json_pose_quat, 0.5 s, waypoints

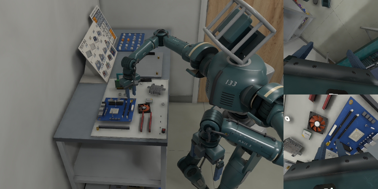R 358 -423 954, 0 1 -100, 99 16 0, 32. L 413 262 1115, 0 0 -100, 0 100 0, 110. Base. Camera 880 701 1916, -37 -70 -62, -87 49 -4
{"right": {"position": [0.358, -0.423, 0.954], "rotation": [0.002, -0.648, -0.761, -0.001], "gripper": 0.032}, "left": {"position": [0.413, 0.262, 1.115], "rotation": [0.000, 0.000, 1.000, 0.000], "gripper": 0.110}, "base": [0.000, 0.000, 0.000]}

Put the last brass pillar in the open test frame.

{"right": {"position": [0.505, -0.383, 0.953], "rotation": [0.000, -0.888, -0.460, -0.002]}, "left": {"position": [0.413, 0.261, 1.115]}}
